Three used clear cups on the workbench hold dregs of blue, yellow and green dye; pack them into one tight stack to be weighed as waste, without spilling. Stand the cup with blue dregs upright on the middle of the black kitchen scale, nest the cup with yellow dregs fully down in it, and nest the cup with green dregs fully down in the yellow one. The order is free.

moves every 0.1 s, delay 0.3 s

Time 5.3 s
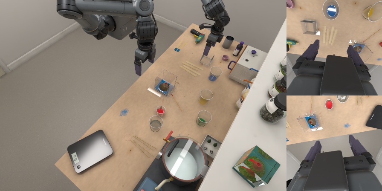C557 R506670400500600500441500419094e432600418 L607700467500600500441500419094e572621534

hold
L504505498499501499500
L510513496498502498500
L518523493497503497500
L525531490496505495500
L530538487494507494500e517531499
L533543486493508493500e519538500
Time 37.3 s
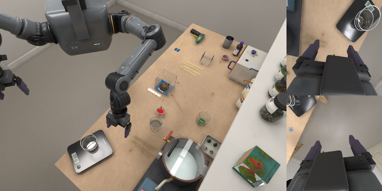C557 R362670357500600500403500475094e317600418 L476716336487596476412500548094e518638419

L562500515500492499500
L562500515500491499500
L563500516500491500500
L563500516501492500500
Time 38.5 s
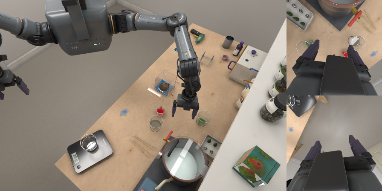C557 R363670357500600500403500475094e317600418 L560717358497597474401500511094e547642448

L540523509500496499500
L528525507500497499500
L517521504
L510515502
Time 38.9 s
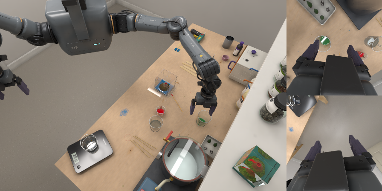C557 R363670357500600500403500475094e317600418 L586723365499597474400500502094e547648446

L504508500e499510496
L501503500e500508498
hold
hold
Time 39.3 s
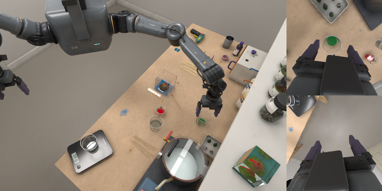C557 R362670357500600500403500475094e317600418 L594731367500597474400500500094e546654443

L500500500
hold
hold
hold
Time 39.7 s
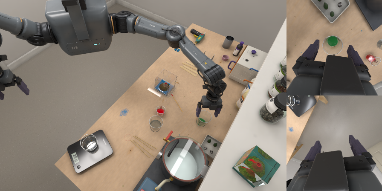C557 R362670357500600500403500475094e317600418 L595732367501597474400500499094e546656442

L501506503
L502513506500500501497
L501519506
L500521502
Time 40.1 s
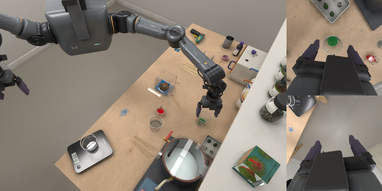C557 R362670357500600500403500475094e317600418 L595732367501597474400500499094e546656442

L500520501500500500496
L500515500
L500508500500500500497
hold
